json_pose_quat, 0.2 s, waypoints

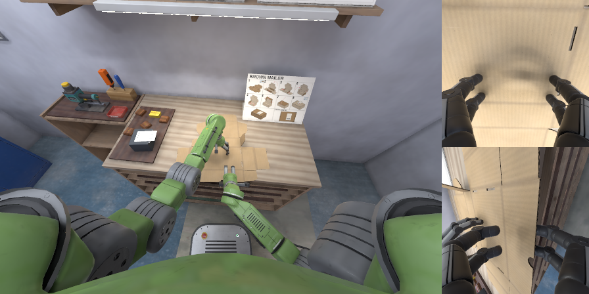R 398 -38 11, 68 0 -74, -74 0 -68, 45, tips 19 -30 130, 18 31 131, -18 31 131, -18 -30 130. L 555 31 15, 1 0 -100, 0 100 0, 112, tips 19 64 146, 18 -63 146, -18 -63 146, -18 65 145. Base. Head 0 57. Camera 72 11 777, 56 0 -83, 0 -100 1
{"right": {"position": [0.398, -0.038, 0.011], "rotation": [0.256, -0.660, 0.658, -0.257], "gripper": 0.045, "thumb": [0.019, -0.030, 0.130], "index": [0.018, 0.031, 0.131], "middle": [-0.018, 0.031, 0.131], "ring": [-0.018, -0.030, 0.130]}, "left": {"position": [0.555, 0.031, 0.015], "rotation": [0.004, 0.001, 1.000, -0.002], "gripper": 0.112, "thumb": [0.019, 0.064, 0.146], "index": [0.018, -0.063, 0.146], "middle": [-0.018, -0.063, 0.146], "ring": [-0.018, 0.065, 0.145]}, "base": [0.000, 0.000, 0.000], "head": [0.002, 0.995]}

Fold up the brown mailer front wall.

{"right": {"position": [0.407, -0.037, 0.039], "rotation": [0.291, -0.646, 0.643, -0.292], "middle": [-0.018, 0.031, 0.130]}, "left": {"position": [0.552, 0.033, -0.006], "rotation": [0.000, -0.002, 1.000, -0.001], "gripper": 0.108, "thumb": [0.018, 0.062, 0.147], "index": [0.018, -0.062, 0.147], "middle": [-0.018, -0.062, 0.147], "ring": [-0.018, 0.061, 0.146]}, "head": [0.001, 0.993]}
